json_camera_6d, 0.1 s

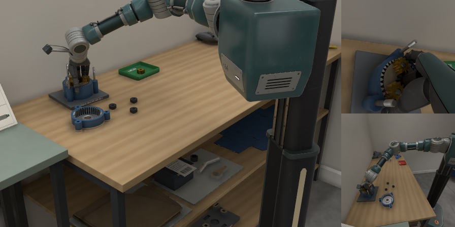R -351 -104 1693, 1 92 39, -23 -38 90, 96, tips 16 -1 125, 21 118 115, 3 118 118, -13 114 117, -28 109 99. Base. Camera 731, 1 -89 -45
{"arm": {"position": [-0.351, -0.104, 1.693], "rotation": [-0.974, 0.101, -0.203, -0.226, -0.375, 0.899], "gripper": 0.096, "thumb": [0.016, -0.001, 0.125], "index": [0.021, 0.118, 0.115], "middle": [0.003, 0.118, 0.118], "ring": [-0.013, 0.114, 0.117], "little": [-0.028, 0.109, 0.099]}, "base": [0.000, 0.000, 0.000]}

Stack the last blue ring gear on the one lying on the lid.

{"arm": {"position": [-0.352, -0.115, 1.688], "rotation": [-0.974, 0.101, -0.201, -0.224, -0.371, 0.901], "gripper": 0.089, "thumb": [0.018, 0.057, 0.117], "index": [0.020, 0.088, 0.124], "middle": [0.004, 0.098, 0.121], "ring": [-0.012, 0.104, 0.120], "little": [-0.029, 0.112, 0.097]}, "base": [0.000, 0.000, 0.000]}
